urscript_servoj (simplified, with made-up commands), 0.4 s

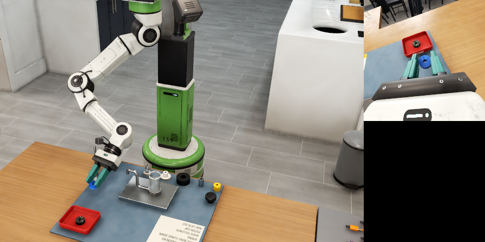R joints 49 61 -124 102 -12 -72 -74, 914 25 96, 85 -17 -51, -20 -98 -1, 32. Torso joints 560. Base. Camera 1951 704 1078, -82 -27 -51, -32 95 2
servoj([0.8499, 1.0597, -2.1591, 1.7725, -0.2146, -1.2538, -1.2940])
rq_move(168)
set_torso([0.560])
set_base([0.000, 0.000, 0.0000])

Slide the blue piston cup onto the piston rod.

servoj([0.8709, 1.1777, -2.0450, 2.0008, -0.0620, -1.3942, -1.4059])
rq_move(254)
